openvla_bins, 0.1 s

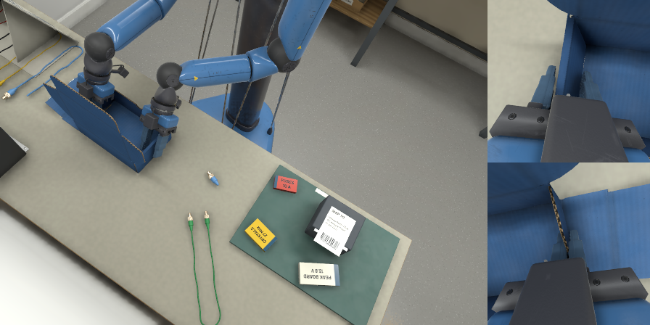R -461 -152 1025, -36 69 63, -82 -56 14, 7. L -271 -40 983, -34 85 41, -83 -48 29, 41. Base. Camera 1754, 13 -43 -89

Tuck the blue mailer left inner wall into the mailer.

128 128 128 128 128 128 12 128 128 128 128 128 129 103 128 128 128
